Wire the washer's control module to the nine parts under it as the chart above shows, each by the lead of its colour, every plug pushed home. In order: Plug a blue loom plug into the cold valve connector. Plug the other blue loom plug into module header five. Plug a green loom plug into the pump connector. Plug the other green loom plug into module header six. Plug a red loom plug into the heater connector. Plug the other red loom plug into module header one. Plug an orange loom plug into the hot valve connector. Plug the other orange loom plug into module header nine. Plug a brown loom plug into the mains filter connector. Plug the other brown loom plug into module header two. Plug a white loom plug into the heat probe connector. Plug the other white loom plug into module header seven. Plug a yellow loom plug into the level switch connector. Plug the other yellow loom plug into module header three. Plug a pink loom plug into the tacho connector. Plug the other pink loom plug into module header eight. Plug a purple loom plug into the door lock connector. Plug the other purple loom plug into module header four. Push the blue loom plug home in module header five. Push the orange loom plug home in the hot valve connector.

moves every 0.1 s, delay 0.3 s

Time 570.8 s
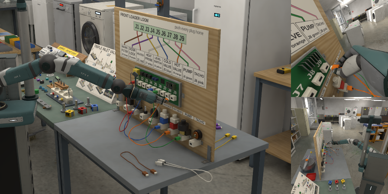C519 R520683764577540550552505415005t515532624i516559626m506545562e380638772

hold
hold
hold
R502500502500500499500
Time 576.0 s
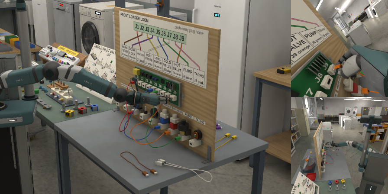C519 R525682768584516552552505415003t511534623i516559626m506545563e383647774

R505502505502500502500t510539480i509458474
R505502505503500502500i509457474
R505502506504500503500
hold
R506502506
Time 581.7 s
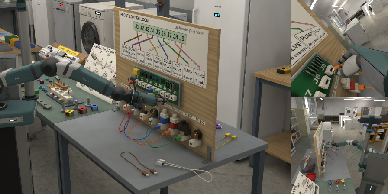C519 R522682766584516551550511414005t510532625i516558627m506545562e381642773

R474497484500502500500t506517495i503481493
R461498478500503500500
R454505477499504501500
R454521490497502502500
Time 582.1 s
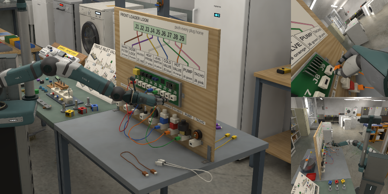C519 R522682766584516551550511414005t510532625i516558627m506545562e380640773

R457535505496499503500
R460543514495498504500
R461545516495497504500
R460545516495497504500
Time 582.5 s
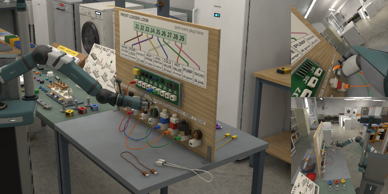C519 R502685757587518546545510411005t511532625i516558627m506545562e372625770

R461544516495497504500
R461545515495497503500
R461545515495497503500
R461544514495497504500
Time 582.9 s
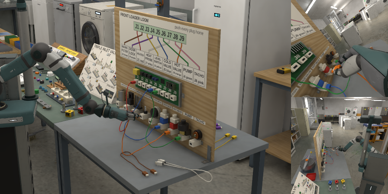C519 R485704763584526548548506412005t511532625i516558627m506545562e371623772

R463542513495497504500
R470534511496497503500
R478525508497498502500
R488513504
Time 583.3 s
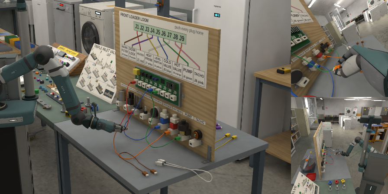C519 R467724769580534549551502414005t511531625i516558627m506545562e374628773

hold
hold
R500500501
R500502501t505516495i503483494
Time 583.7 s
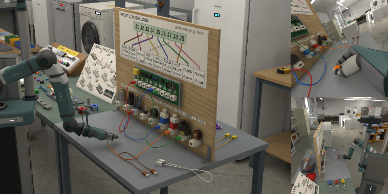C519 R458735773578539549554500416005t511531625i516558627m506545562e377633773

R503510502t505514496i502485495
R507519504500499500500t505512497i502487496
R511521507t504511497i501488496m500500501
R511517508500498500500t504511498i501489497
R506508505t504510498m500499502
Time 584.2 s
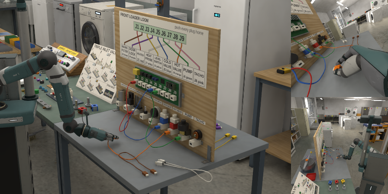C519 R458737773577539550554500416005t511531625i516558627m506545562e378635773

R501503501m500499502
Rt501510498i502490497m500499503
hold
Rt501507498i501493498
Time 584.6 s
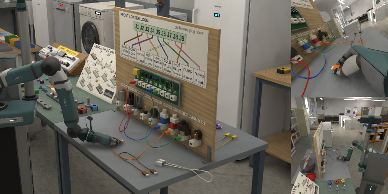C519 R462744776577539551556500417006t514531625i515559627m506545563e381642775

Rt500502499i500498499m500500499
Rt500499500i499501500
Rt500497500i499503500
Rt500495500i499505500
Rt499488499i499515498m500499503
Rt500488499i500512499m500499505
Rt500490498i500509498
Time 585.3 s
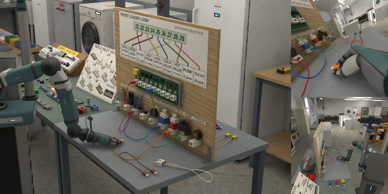C519 R462744776577539551556500417008t515529625i515560627m506544565e381642775

Rt500496499i500501500m500500504
Rt500504500i500498500m500501507
Rt500507501m500501508
Ri500498500
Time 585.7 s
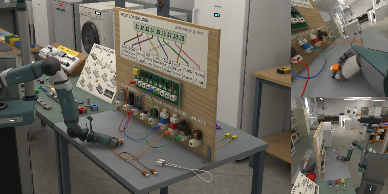C519 R462744776576539551556500417025t515517624i515573625m506543569e381642774

Rt500504500m499501504
hold
hold
hold
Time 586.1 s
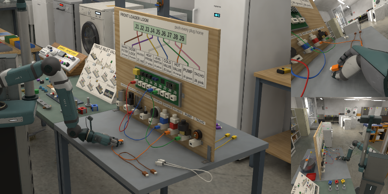C519 R462744776576539551556500417020t515522625i515571625m506543576e381642774

hold
Rm501500500
Rm501500499
hold
Rm500500498
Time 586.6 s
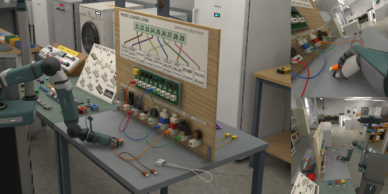C519 R462744776576539551556500417019t515524624i515571626m506544578e381642774

Rm500500498
Rm500500498
R500500500m500500498
hold
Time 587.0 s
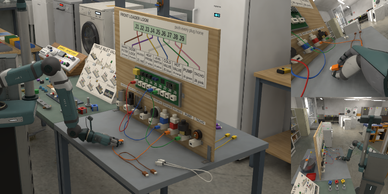C519 R462744776576539551556500417018t515524624i515570625m507544577e381642774

R499498499m499500499
R493488496500501500500
R484477492499501501500
R466476488497502502500
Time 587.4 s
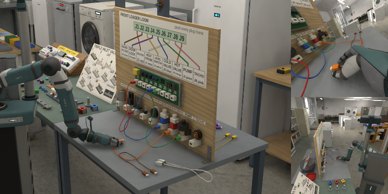C519 R462744776576539551556500417018t515524624i515570625m507544574e381642774

R452481484496502503500
R454488485496502504500
R465492489497502503500
R481496495
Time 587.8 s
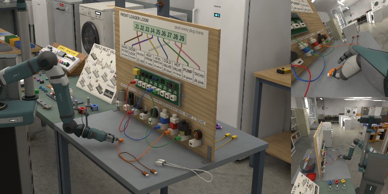C519 R457738773577541550554499416018t515524624i515570625m506544574e377632773

R494499499
hold
hold
R505496502495497504500
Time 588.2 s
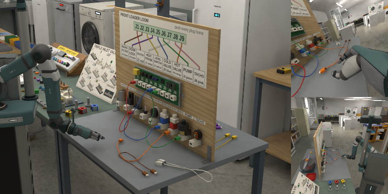C519 R439733768576547545552497414018t515524624i515570625m506544574e372625770

R509492504489494509500
R514488506485491513500
R517485507482488516500
R519484508480486517500
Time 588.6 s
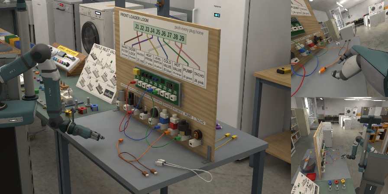C519 R439733768576548545552497415018t515524624i515570625m506544574e371623770

R519483508480484517500
R518484509481483516500
R518485509483482516500
R519486508483482516500
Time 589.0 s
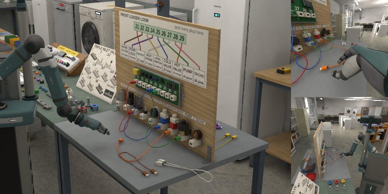C519 R446728770553575540568490428018t515524624i515570625m506544574e363613773

R518486508485481515500
R514489507488484512500
R510492505491488509500
R505496503495493505500
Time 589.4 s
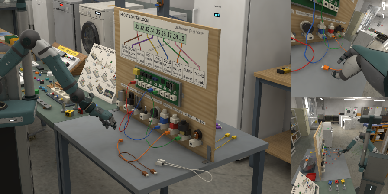C519 R453722773524593527587492451018t515524624i515570625m506544574e358608776

hold
hold
hold
R505512502
